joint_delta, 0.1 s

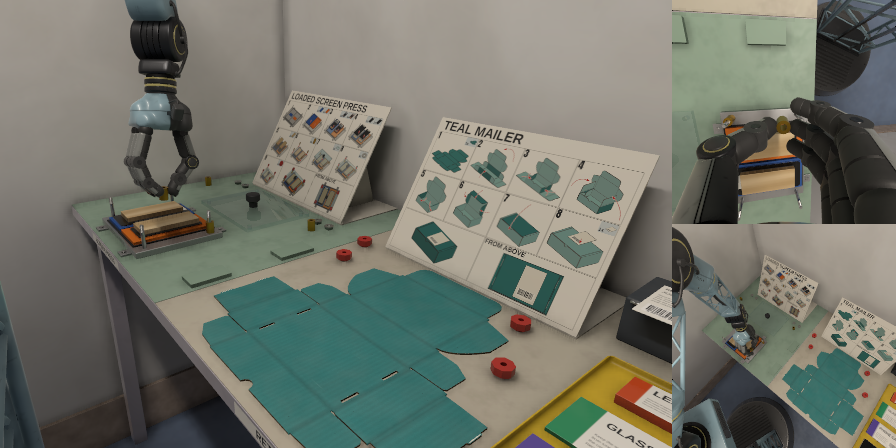R joints 45 45 5 122 -18 27 -131, 401 -321 144, -22 8 -97, -28 95 15, 14, tips 0 -21 176, 30 16 177, 0 17 179, -30 15 177. Torso joints 688. Base. Camera -603 -370 435, 89 -28 -37, -29 -96 1

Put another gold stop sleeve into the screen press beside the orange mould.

R431517485536425450479486t500501499i500500500m500497499r500500500 T499 B500500500
